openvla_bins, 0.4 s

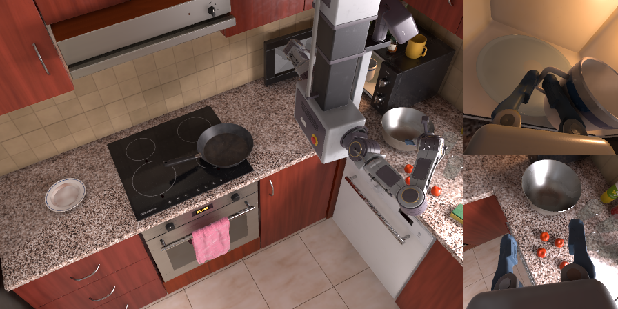R 753 -66 1662, 12 -17 98, 91 -36 -18, 72. L 694 -502 2223, 88 -17 44, 44 61 -66, 6. Base. Camera 1536, -6 -64 -77

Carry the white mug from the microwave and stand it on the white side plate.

128 128 128 128 128 128 255 101 120 97 127 122 121 0 128 128 128
